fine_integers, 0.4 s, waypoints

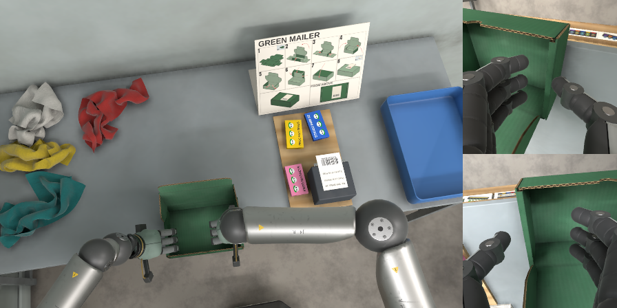R 505 68 126, 6 1 -100, 4 100 1, 66, tips 0 -42 145, 23 42 147, 0 42 147, -23 42 147. L 512 266 106, 12 -38 -92, 7 92 -38, 26, tips 0 23 145, 23 -21 147, 0 -21 146, -23 -21 147. Base. Camera 349 105 1302, 31 -6 -95, -17 -99 0
50472,6810,12632,625,30783,111,6635,0,-4246,14533,2303,4153,14690,0,4160,14699,-2303,4164,14684,51189,26621,10623,744,29517,-5839,2604,0,2252,14475,2303,-2089,14659,0,-2122,14641,-2303,-2101,14698,0,0,0

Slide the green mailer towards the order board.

49291,688,13467,600,30039,-9,9857,0,-5937,14545,2303,5684,14696,0,5691,14705,-2303,5770,14696,51131,26642,10090,769,29507,-5859,2671,0,2316,14494,2303,-2051,14709,0,-2131,14716,-2303,-2089,14703,-2,-19,-2
